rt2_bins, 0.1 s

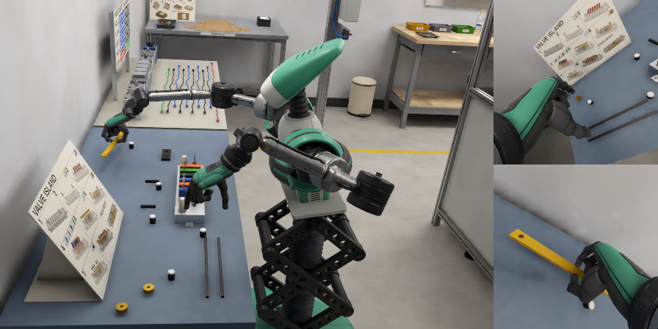R 716 -321 58, 0 2 -100, 98 -19 0, 6, tips 18 32 107, 19 60 108, 7 45 63, -10 43 56, -22 42 50. L 381 427 220, 0 0 -100, -100 -1 0, 59, tips 15 3 125, 15 -97 125, 6 -44 74, -10 -40 66, -21 -39 59. Base. Camera 434 1567 897, -12 -89 -44, -99 10 7

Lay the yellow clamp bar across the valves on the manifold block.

0 128 128 128 128 128 128 255 128 128 128 128 128 128 128 128 128 128 128 128 128 128 128 128 128 128 128 128 128 99 128 128 128 128 128 128 128 128 128 128 128 128 128 128 128 128 128 128
